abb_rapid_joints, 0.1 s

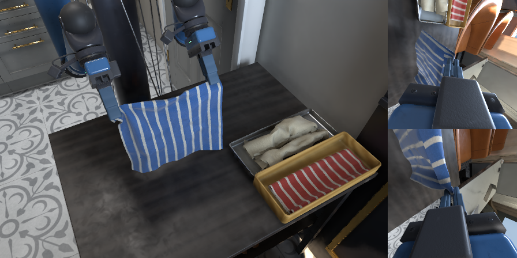R joints -7 3 143 -5 -103 -86, 498 -183 287, 69 0 -72, 72 0 69, 10. L joints -27 8 138 -19 -104 105, 497 81 287, 69 0 -72, 72 0 69, 3. Torso joints 650. Base. Camera 1011 -237 790, -58 30 -76, 46 89 -1
T_ROB_R: MoveAbsJ [-7.1,3.3,143.1,-5.0,-102.6,-86.0], vmax, fine, tool0;
T_ROB_R: g_MoveTo 9.5;
T_ROB_L: MoveAbsJ [-27.0,7.5,137.7,-18.7,-104.1,105.5], vmax, fine, tool0;
T_ROB_L: g_MoveTo 2.6;
Set_torso [650.0];
Set_base [0.0,0.0,0.0];

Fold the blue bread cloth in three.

T_ROB_R: MoveAbsJ [-6.7,3.9,139.8,-4.7,-99.9,-86.0], vmax, fine, tool0;
T_ROB_R: g_MoveTo 8.6;
T_ROB_L: MoveAbsJ [-25.8,7.8,134.6,-17.8,-100.9,105.6], vmax, fine, tool0;
T_ROB_L: g_MoveTo 4.6;
